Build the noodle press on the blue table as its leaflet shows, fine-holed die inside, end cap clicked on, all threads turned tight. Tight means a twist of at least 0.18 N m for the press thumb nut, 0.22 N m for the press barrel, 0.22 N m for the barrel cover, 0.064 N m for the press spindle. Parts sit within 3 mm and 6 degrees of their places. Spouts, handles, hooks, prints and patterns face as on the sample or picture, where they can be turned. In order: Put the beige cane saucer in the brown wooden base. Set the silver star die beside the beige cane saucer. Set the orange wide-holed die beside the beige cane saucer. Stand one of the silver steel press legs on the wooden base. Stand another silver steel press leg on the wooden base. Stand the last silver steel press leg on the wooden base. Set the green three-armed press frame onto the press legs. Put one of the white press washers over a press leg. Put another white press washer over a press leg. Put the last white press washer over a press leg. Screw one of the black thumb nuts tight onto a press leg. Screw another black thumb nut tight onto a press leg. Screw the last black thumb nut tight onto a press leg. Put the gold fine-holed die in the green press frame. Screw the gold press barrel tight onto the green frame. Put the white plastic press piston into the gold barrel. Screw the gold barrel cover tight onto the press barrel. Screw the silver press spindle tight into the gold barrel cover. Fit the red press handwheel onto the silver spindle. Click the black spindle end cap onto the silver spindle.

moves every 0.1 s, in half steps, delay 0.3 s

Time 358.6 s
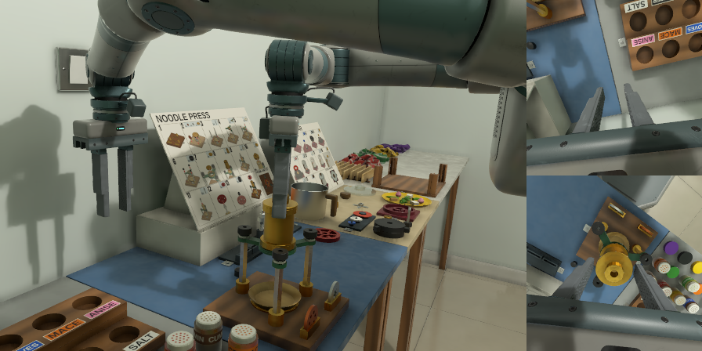C513 R511564444500600500500500400077e543494522 L433570447501600500443500418038e477477378

R504498501499350502500e500494500
R503498502499350502500
R502498501499350502500
R502498501500350500500
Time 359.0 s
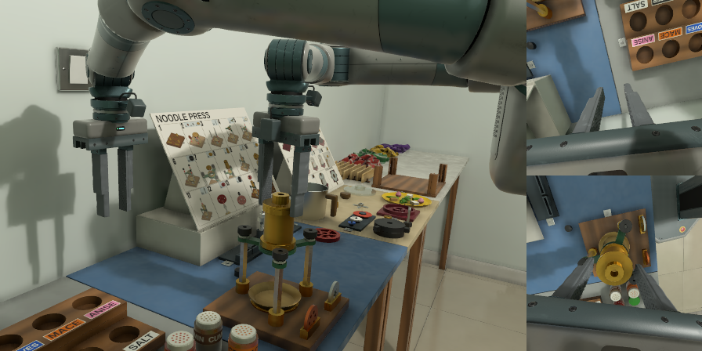C513 R511563444500600500571500430077e543493522 L433570447501600500443500418038e476477378

R503496499500350500500
R504496501500350500500
R504496501500350500500e500496500
R503498502499350502500
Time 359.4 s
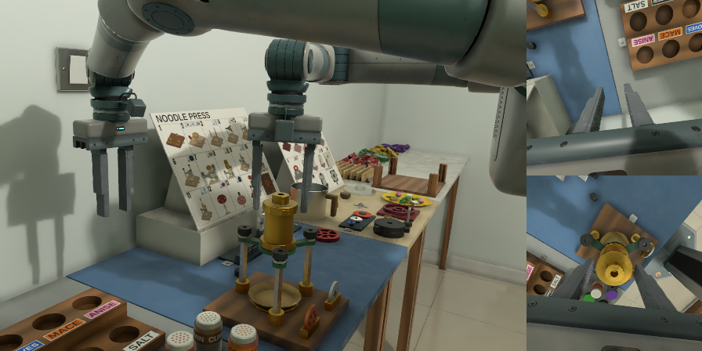C513 R511563444500600500600500492077e543492522 L433570447501600500443500418038e477478378

R502498501499350502500
R502498501499350502500
R503498499500350500500
R504498501500350500500e498492499
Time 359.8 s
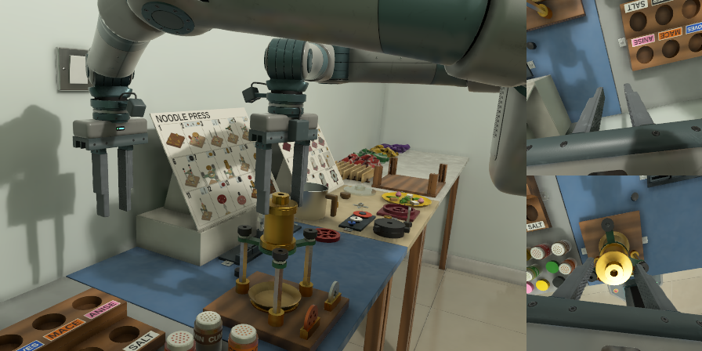C513 R511563444501600500568500573077e543492522 L432570447501600500443500418038e476477378

R504496501500350500500
R503496502499350502500
R502496501499358502500
R502498501499396502500
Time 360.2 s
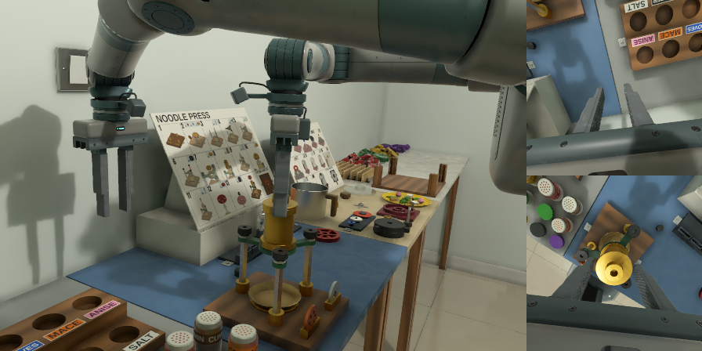C513 R511563444501600500496500600077e543491522 L432570447501600500443500418038e476477378

R503498499500438500500
hold
R503498499500490500469
R504498501500498500500
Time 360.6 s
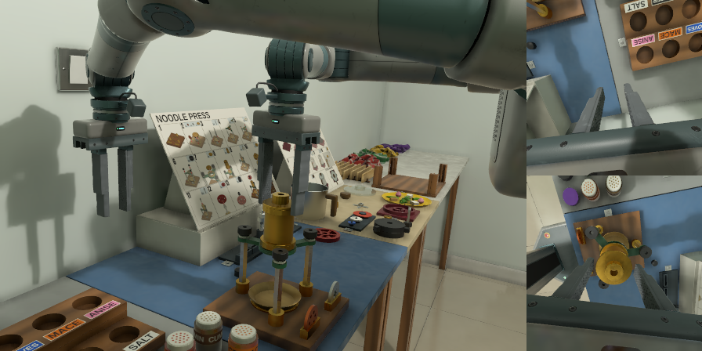C513 R511563444500600500429500570077e543491522 L433570447501600500443500418038e477478378

hold
R503498502
R503500502500504500500
R503502502500516500500
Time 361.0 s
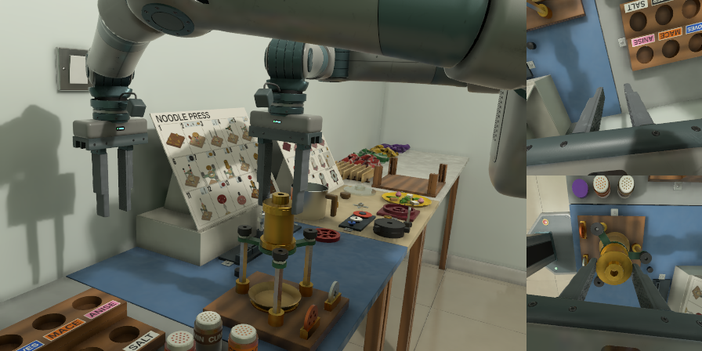C513 R511563443500600500421500561065e543491522 L432570447501600500443500418038e477478378

R503506502500538500500
R503506502500576500500
R503506502500612500500e500504500
R503506502500638500500
R503506502500652500500
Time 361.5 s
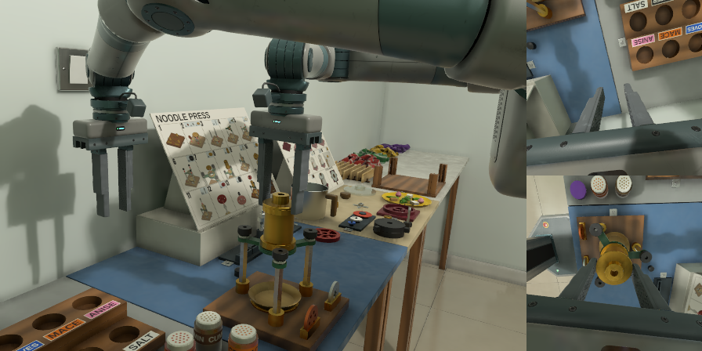C513 R511563443500600500425500566065e543491522 L433570447501600500443500418038e477478378

R503506502500656500500
R503506502500658500500
R503506502500658500500
R503506502500658500500e500506500
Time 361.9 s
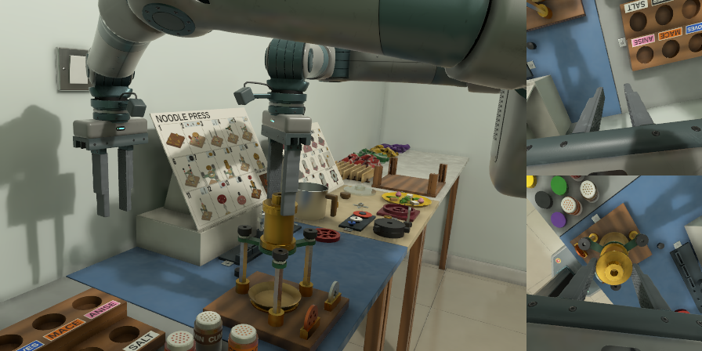C513 R511563443500600500479500598065e543491522 L433570447500600500443500418038e477478378

R503506502500658500500
R503506502500658500500
R503506502500660500500
R503506502500660500500
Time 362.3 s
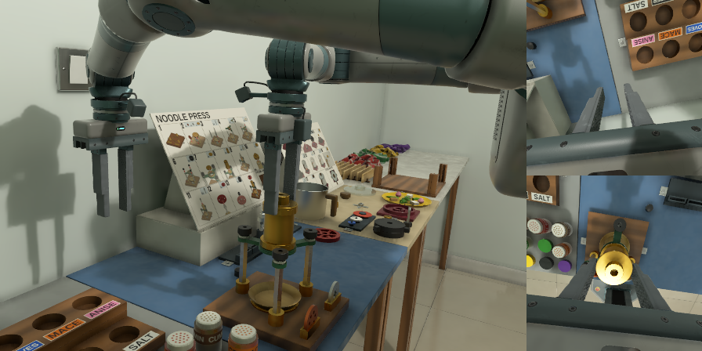C513 R511563444500600500558500582065e543492522 L433570447500600500443500418038e477478378

R503506502500660500500
R503506502500658500500
R503506502500658500500e499510497
R502506501500658500500
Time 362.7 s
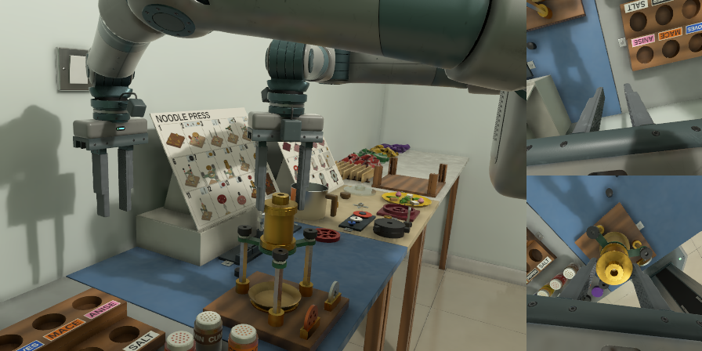C513 R511563444500600500599500512065e543492522 L433570447501600500443500418038e477478378

R502506501500660500500
R502506501500660500500
R503506502500658500500e502512504
R503506502500658500500
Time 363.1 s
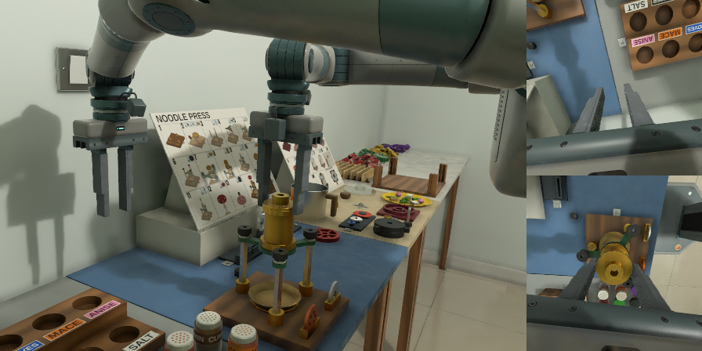C513 R511563444500600500576500435065e543493522 L433570447501600500443500418038e477478378

R503506502500658500500
R503506502500660500500
R503506502500660500500e502516501
R503506502500660500500
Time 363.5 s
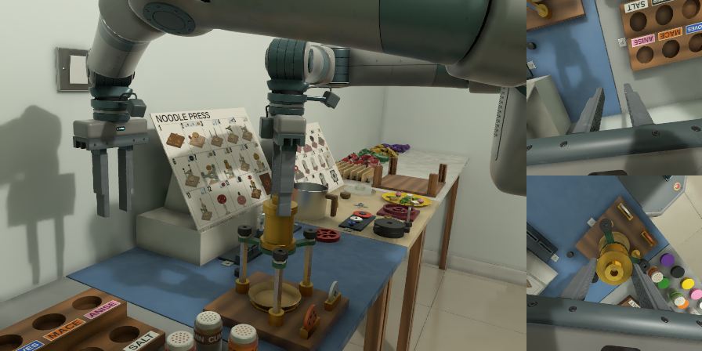C513 R511563444500600500502500400065e543494522 L433570447500600500443500418038e476478378

R503506502500658500500
R503506502500650500500e502514501
R503506502500612500500
R503506502500568500500
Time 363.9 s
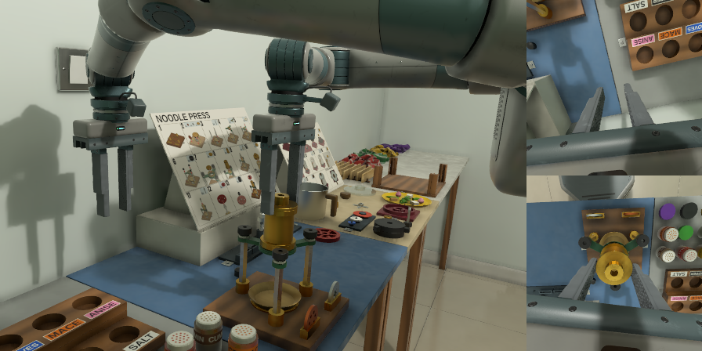C513 R511563443500600500427500431065e543496522 L433570447500600500443500418038e477478378

hold
hold
hold
hold
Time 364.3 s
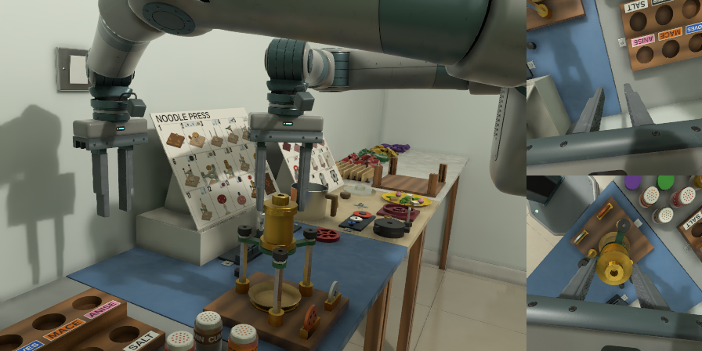C513 R511563443500600500401500486065e543497522 L433570447501600500443500418038e476478378

R503506502500500500511
hold
hold
hold
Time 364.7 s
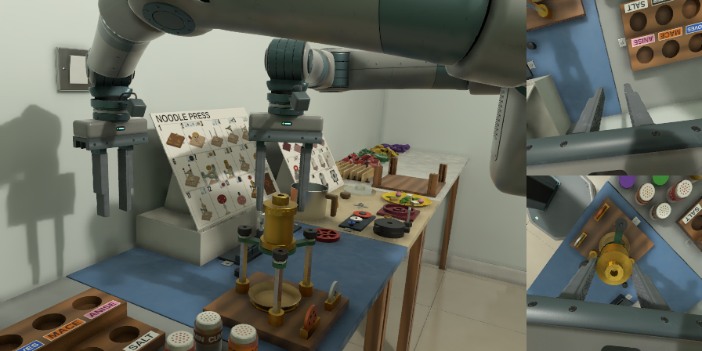C513 R511563443500600500400500494065e543497522 L433570447500600500443500418038e476478378

R503496499499494502500
R503496499499456502500
R503498499500414500500
R502498501500378500500
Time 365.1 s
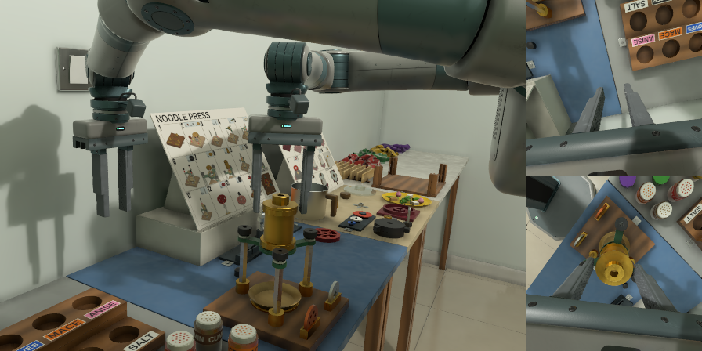C513 R511564444501600500400501494076e543498522 L432570447501600500443500418038e477478378

R502498501500360500500e501490503
R503498499500354500500
R504498501500352500500
R504498501500350500500
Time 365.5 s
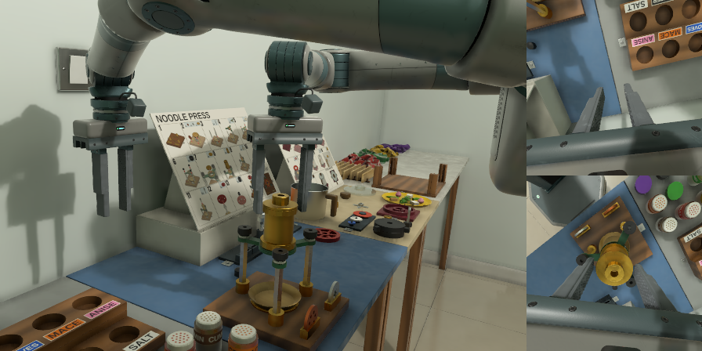C513 R511564444500600500405500470076e543497522 L433570447500600500443500418038e477477378

R504498501500350500500
R503498502500350500500
R502498501500350500500e501490503
R502496501499350502500
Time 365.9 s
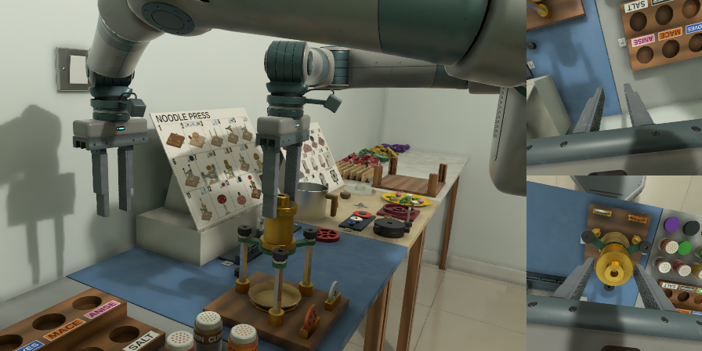C513 R511564444500600500452500412076e543496522 L433570447501600500443500418038e477477378

R502496501499350502500
R504496501500350500500
R504498501500350500500
R503498499500350500500
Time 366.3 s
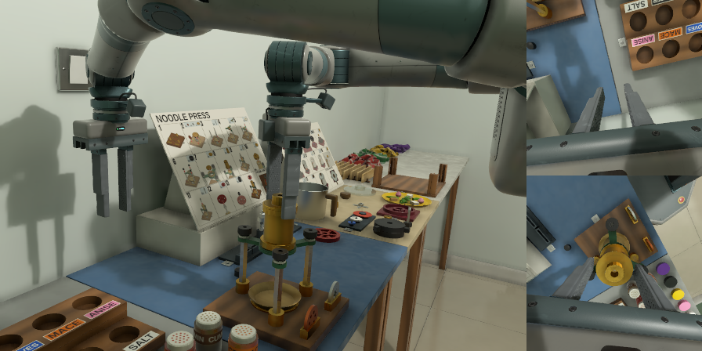C513 R511564444500600500539500408076e543494522 L433570447501600500443500418038e477478378

R503498499500352500500e500494500
R503498499499352502500
R503496502499352502500
R503498502499350502500
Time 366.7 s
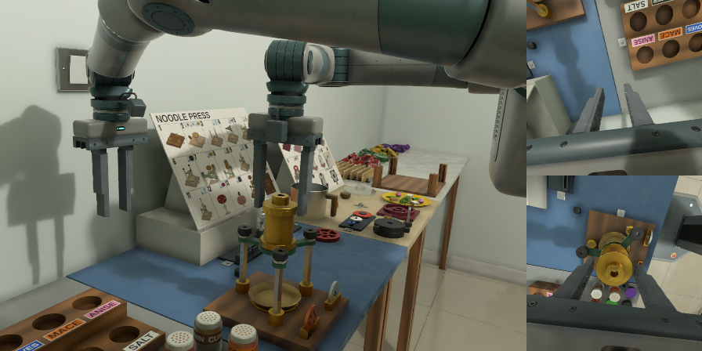C513 R511564444500600500593500463076e543494522 L433570447501600500443500418038e477478378

R503498502500350500500
R502498501500350500500
R503498499500350500500
R503498499499350502500e501492503
